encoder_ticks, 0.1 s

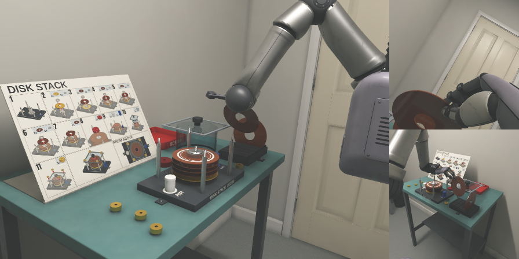R joints 143 -6 29 115 100 99 -6, 448 -177 201, 37 -64 -68, -12 -75 65, 0, tips 12 34 104, 20 44 105, 5 44 105, -8 36 47. Torso joints 767. Base. Camera 48 738 388, 52 -81 -27, -84 -55 5
3680,1977,2373,3357,3190,3180,1984,0,12,34,104,20,44,105,5,44,105,-8,36,47,767,0,0,2048

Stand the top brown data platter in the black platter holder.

3604,1949,2349,3348,3180,3165,2040,0,13,50,97,18,37,102,4,37,101,-8,35,47,767,0,0,2048
